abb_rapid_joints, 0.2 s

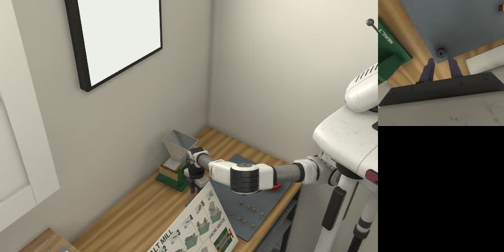R joints -76 102 117 99 80 62 -111, 673 267 72, 0 -1 -100, -100 -5 0, 33. Torso joints 677. Base. Camera -269 1091 1432, 61 -50 -62, -63 -78 1
MoveAbsJ [-75.7,102.4,116.7,99.3,80.5,62.1,-110.8], vmax, fine, tool0;
g_MoveTo 33.2;
Set_torso [676.8];
Set_base [0.0,0.0,0.0];

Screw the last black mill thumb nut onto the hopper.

MoveAbsJ [-75.5,102.1,116.8,99.1,80.5,62.1,-110.8], vmax, fine, tool0;
Set_base [-0.2,0.2,0.0];
